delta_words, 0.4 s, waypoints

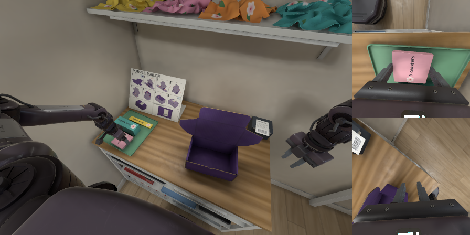R 457 507 226, 0 100 0, 31 0 -95, 30. L -339 693 446, 7 99 14, -87 0 50, 95. Base. Camera 725, 0 74 67, 100 0 0

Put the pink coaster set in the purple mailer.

R up 1 near 1 L right 21 up 69 near 6 cw 3 close 4 B500500500
